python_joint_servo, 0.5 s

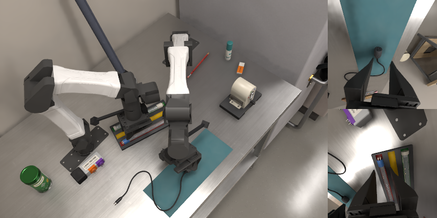R joints 55 -9 129 63 94 -10, 172 -175 55, 3 -8 -100, -91 41 -6, 39. L joints 53 60 32 66 90 -48, 428 -125 54, 24 -30 -92, 95 -13 29, 45. Camera 652 -424 985, -39 37 -84, 77 63 -8
right.servo_j([0.964, -0.154, 2.246, 1.099, 1.644, -0.181])
right.gripper.move(0.039)
left.servo_j([0.918, 1.044, 0.556, 1.146, 1.579, -0.833])
left.gripper.move(0.045)

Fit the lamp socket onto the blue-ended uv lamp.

right.servo_j([0.937, -0.114, 2.340, 0.996, 1.633, -0.273])
right.gripper.move(0.032)
left.servo_j([0.918, 1.009, 0.751, 0.990, 1.545, -0.780])
left.gripper.move(0.035)
